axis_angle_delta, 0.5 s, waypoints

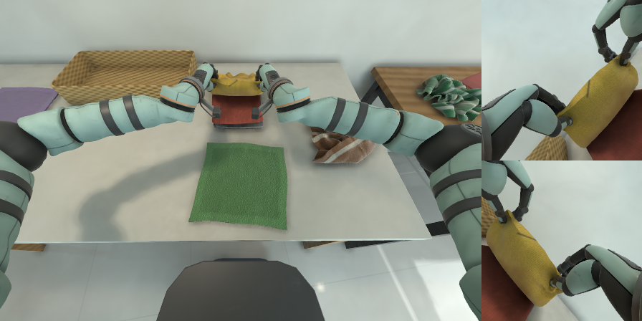R 686 -60 124, 63 16 -76, 74 19 65, 1, tips 16 33 104, 17 48 106, 4 45 105. L 686 82 126, 63 -15 -76, -74 18 -65, 1, tips 15 -35 103, 18 -49 105, 4 -48 106. Base. Head 0 45. Camera 201 0 467, 51 0 -86, 0 -100 0

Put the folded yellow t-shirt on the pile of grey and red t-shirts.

right position: -3.6 -0.1 -3.4; rotation: 0.96 0.20 -0.18 0.1; gripper: 0.0; thumb: 0.6 4.4 -3.4; index: -0.2 -3.4 -2.2; middle: 0.1 -1.6 -1.0
left position: -3.6 -0.2 -3.3; rotation: -0.09 0.81 -0.57 0.1; gripper: 0.0; thumb: 0.6 -4.0 -3.1; index: -0.2 3.3 -2.1; middle: 0.0 1.9 -1.1
base: 0.0 0.0 0.0
head: 0.1 0.0
